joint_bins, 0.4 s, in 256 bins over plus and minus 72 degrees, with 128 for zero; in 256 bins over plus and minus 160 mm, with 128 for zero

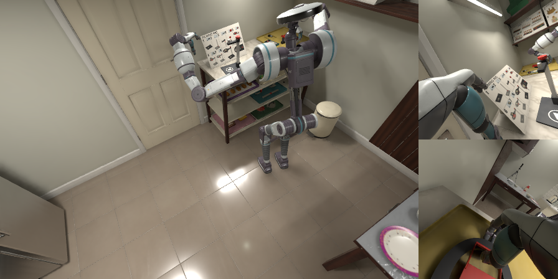R joints 127 31 -131 46 115 -107 169, 816 -477 905, 0 0 -100, -95 -30 0, 25, tips 22 34 153, 34 81 155, 9 78 155. L joints 43 62 27 97 103 -80 -25, 636 565 1161, 30 -39 -87, -76 45 -46, 119, tips 21 14 152, 30 -130 154, 6 -130 154. Torso joints 421. Base. Camera -1068 736 1976, 63 -5 -77, -22 -97 -11

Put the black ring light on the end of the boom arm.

128 128 128 128 128 128 128 38 128 134 127 127 127 128 128 128 127 128 128 128 128 128 128 128 255 128 128 128 128 128 128 128 128 128 128 128 128 128
